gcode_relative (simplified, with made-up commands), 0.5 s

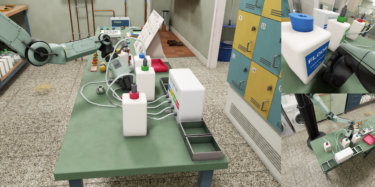R 737 91 -2, 36 -2 -93, -8 -100 -1, 0, tips 22 43 128, 25 63 131, 8 53 90, -13 48 80. Camera 293 -928 516, 39 81 -45, 90 -44 0

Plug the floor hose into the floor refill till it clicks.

G91 G1 X-6.6 Y-0.6 Z-0.8 A-0.1 B0.3 C1.0 S0.0
M100 (thumb) 1.4 6.0 -2.3
M100 (index) 0.9 -4.4 -3.2
M100 (middle) 0.0 -1.0 -3.6
M100 (ring) 0.0 0.1 -3.4
